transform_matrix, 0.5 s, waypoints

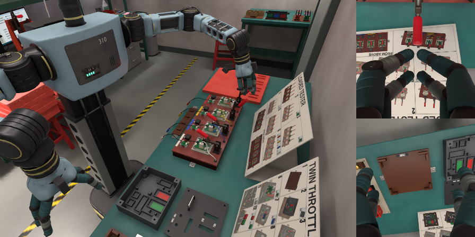R 417 -359 258, 0 0 -100, 0 100 0, 112, tips 19 -66 131, 19 66 131, -19 66 131, -19 -66 131. L 564 388 211, 34 6 -94, -16 99 0, 3, tips 18 9 131, 19 -10 131, -19 -10 131, -19 10 131. Base. Camera 787 -400 707, -48 60 -64, 81 59 -5
right matrix: -1.000 0.000 -0.001 0.417 0.000 1.000 0.000 -0.359 0.001 0.000 -1.000 0.258; gripper: 0.112; thumb: 0.019 -0.066 0.131; index: 0.019 0.066 0.131; middle: -0.019 0.066 0.131; ring: -0.019 -0.066 0.131
left matrix: -0.926 -0.165 0.341 0.564 -0.155 0.986 0.056 0.388 -0.345 -0.001 -0.939 0.211; gripper: 0.003; thumb: 0.018 0.009 0.131; index: 0.019 -0.010 0.131; middle: -0.019 -0.010 0.131; ring: -0.019 0.010 0.131
base: 0.000 0.000 0.000

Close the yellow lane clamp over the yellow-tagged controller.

right matrix: -1.000 0.000 -0.002 0.418 0.000 1.000 0.001 -0.359 0.002 0.001 -1.000 0.258
left matrix: -0.898 -0.165 0.408 0.597 -0.150 0.986 0.071 0.397 -0.414 0.002 -0.910 0.164; thumb: 0.019 0.009 0.131; middle: -0.019 -0.010 0.132
